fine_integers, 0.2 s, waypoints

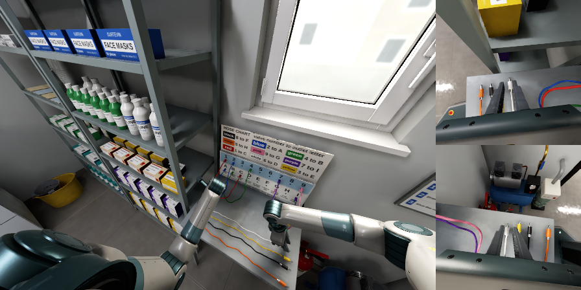R 487 -175 877, 0 -43 -90, -99 12 -6, 24. L 537 298 877, 10 41 -91, 99 -10 6, 22. Base. Camera 136 32 1672, 73 29 -61, 37 -93 0
48734,-17512,87703,18506,-21163,4780,2445,53678,29791,87741,-21043,-19262,-5236,2249,0,0,0

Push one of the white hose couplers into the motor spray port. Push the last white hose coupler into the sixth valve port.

48919,-17437,87703,18588,-21143,4767,2445,53603,29713,87732,-21082,-19143,-5270,2249,30,5,-3
